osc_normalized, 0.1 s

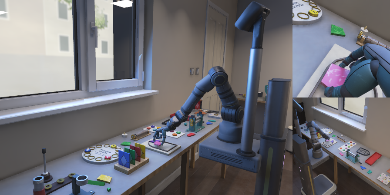R 415 230 45, 1 38 -93, 100 -4 0, 27, tips 13 12 104, 12 67 105, 5 37 53. Base. Camera -247 1256 524, 59 -79 -16, -80 -60 2

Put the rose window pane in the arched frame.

[-0.005, -0.004, -0.025, 0.000, 0.000, 0.000, 0.69, 0.000, 0.000, 0.000, 0.000, 0.000, 0.000, 0.000, 0.000, 0.000, 0.000, 0.000, 0.000]
